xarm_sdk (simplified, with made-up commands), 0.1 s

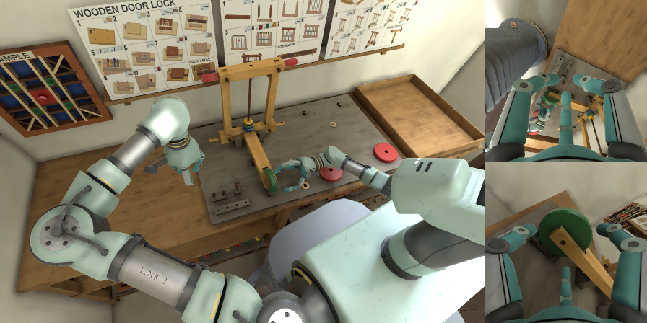R 448 -129 895, 14 98 -14, 93 -8 37, 104, tips 0 -59 147, 52 30 147, -52 30 147. L 469 228 1165, 0 0 -100, 71 71 0, 28, tips 0 22 146, 19 -11 146, -19 -11 146. Base. Camera 69 275 1780, 49 -28 -83, -48 -88 2
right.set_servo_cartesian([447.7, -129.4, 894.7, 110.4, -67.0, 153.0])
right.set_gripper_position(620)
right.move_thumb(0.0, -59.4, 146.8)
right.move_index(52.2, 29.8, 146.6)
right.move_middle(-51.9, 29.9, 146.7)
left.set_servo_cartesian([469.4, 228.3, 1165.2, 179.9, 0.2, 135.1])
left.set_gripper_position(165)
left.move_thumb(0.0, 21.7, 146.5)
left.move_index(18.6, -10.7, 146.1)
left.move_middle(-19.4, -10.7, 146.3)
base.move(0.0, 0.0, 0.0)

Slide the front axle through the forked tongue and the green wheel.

right.set_servo_cartesian([440.8, -133.8, 923.4, 132.6, -64.0, 135.8])
right.set_gripper_position(512)
right.move_thumb(0.0, -53.4, 146.8)
right.move_index(41.2, 23.8, 146.6)
right.move_middle(-41.9, 23.9, 146.7)
left.set_servo_cartesian([469.4, 228.2, 1165.3, 179.8, 0.2, 135.1])
left.set_gripper_position(163)
left.move_thumb(0.0, 21.8, 146.4)
left.move_index(18.2, -10.4, 146.0)
left.move_middle(-19.5, -10.7, 146.3)
base.move(-0.1, -0.1, 0.0)
